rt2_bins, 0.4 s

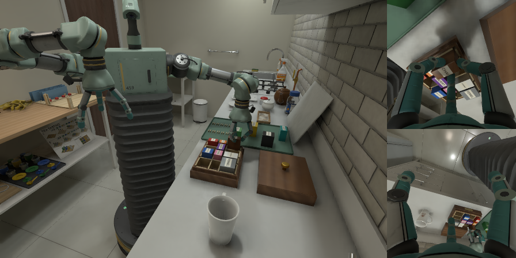R 422 -121 283, 0 0 -100, -70 71 0, 142, tips 0 -82 146, 71 41 146, -71 41 146. L 386 403 106, 2 0 -100, 57 82 1, 27, tips 0 20 146, 19 -11 146, -19 -12 146. Base. Camera 1082 -7 533, -86 25 -44, 27 96 1

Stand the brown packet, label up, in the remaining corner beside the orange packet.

0 128 128 128 128 128 128 1 128 128 128 128 128 128 128 128 128 128 128 120 128 128 128 234 128 128 128 128 128 128 128 128 128 128 128 128
